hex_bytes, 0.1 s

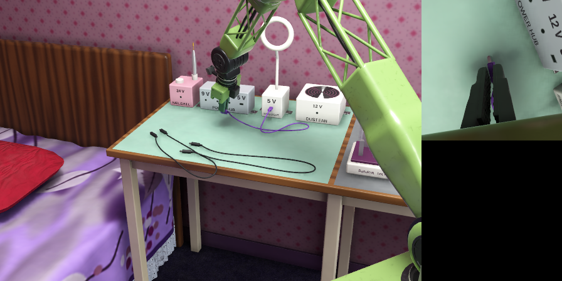R 20 688 1640, -10 91 39, 57 -27 77, 7. Camera 737, -1 44 90, 100 3 0

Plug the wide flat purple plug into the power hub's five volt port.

80281B7FD7767C0832FFF
